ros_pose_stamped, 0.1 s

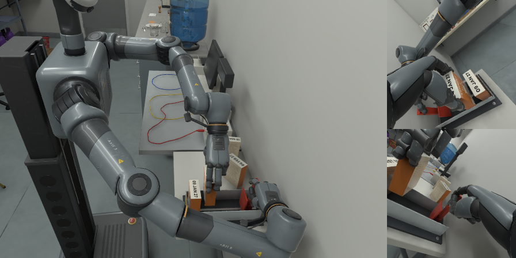R 583 -386 109, 9 41 -91, 20 88 42, 0, tips 35 78 94, 30 110 120, 6 40 65, -13 38 60. L 447 -320 166, 0 0 -100, 8 100 0, 78, tips 16 3 124, 28 -95 127, 6 -88 125, -13 -42 56. Camera 267 -865 747, 17 80 -58, 98 -16 6
right_pose: {position: {x: 0.5833, y: -0.3860, z: 0.1092}, orientation: {x: 0.110, y: 0.970, z: 0.214, w: 0.023}}
right_gripper: {position: 0.0000}
right_thumb: {thumb_x: 0.0352, thumb_y: 0.0776, thumb_z: 0.0943}
right_index: {index_x: 0.0295, index_y: 0.1101, index_z: 0.1202}
right_middle: {middle_x: 0.0056, middle_y: 0.0403, middle_z: 0.0645}
right_ring: {ring_x: -0.0130, ring_y: 0.0376, ring_z: 0.0597}
left_pose: {position: {x: 0.4469, y: -0.3201, z: 0.1661}, orientation: {x: -0.040, y: -0.999, z: -0.001, w: 0.000}}
left_gripper: {position: 0.0777}
left_thumb: {thumb_x: 0.0163, thumb_y: 0.0027, thumb_z: 0.1241}
left_index: {index_x: 0.0279, index_y: -0.0946, index_z: 0.1268}
left_middle: {middle_x: 0.0056, middle_y: -0.0884, middle_z: 0.1245}
left_ring: {ring_x: -0.0135, ring_y: -0.0422, ring_z: 0.0565}

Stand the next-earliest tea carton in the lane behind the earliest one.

right_pose: {position: {x: 0.5843, y: -0.3862, z: 0.1094}, orientation: {x: 0.114, y: 0.970, z: 0.215, w: 0.024}}
right_thumb: {thumb_x: 0.0353, thumb_y: 0.0776, thumb_z: 0.0943}
right_index: {index_x: 0.0295, index_y: 0.1091, index_z: 0.1212}
right_middle: {middle_x: 0.0056, middle_y: 0.0398, middle_z: 0.0649}
right_ring: {ring_x: -0.0128, ring_y: 0.0372, ring_z: 0.0600}
left_pose: {position: {x: 0.4457, y: -0.3213, z: 0.1658}, orientation: {x: -0.035, y: -0.999, z: 0.003, w: 0.009}}
left_gripper: {position: 0.0628}
left_thumb: {thumb_x: 0.0153, thumb_y: -0.0043, thumb_z: 0.1251}
left_index: {index_x: 0.0289, index_y: -0.0966, index_z: 0.1258}
left_middle: {middle_x: 0.0056, middle_y: -0.0834, middle_z: 0.1245}
left_ring: {ring_x: -0.0135, ring_y: -0.0432, ring_z: 0.0565}
